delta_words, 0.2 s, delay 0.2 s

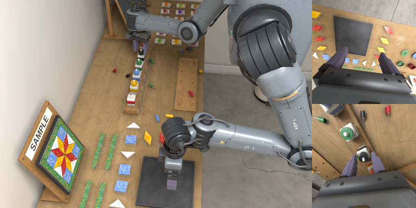R -73 1018 1292, 0 100 0, -89 0 45, 43. L 58 910 529, 0 100 0, -11 0 -99, 94. Base. Camera 1119, 0 74 67, 100 0 0

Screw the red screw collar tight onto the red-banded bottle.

R right 2 up 21 near 2 ccw 24 L right 0
